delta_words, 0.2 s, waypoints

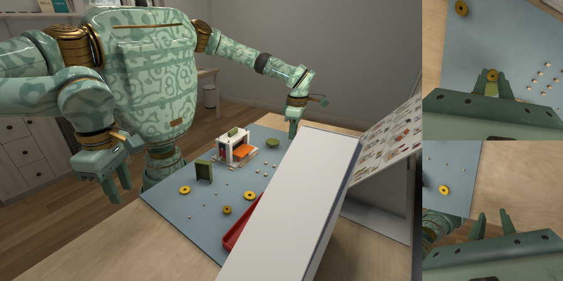R -213 290 320, 0 100 0, -21 0 -98, 31. L 287 371 676, 1 100 1, -54 1 -84, 23. Base. Camera 450, -3 49 87, 100 7 0

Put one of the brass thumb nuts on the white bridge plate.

R right 0 L left 50 up 26 ccw 6 tipleft 1 close 23 B500500500
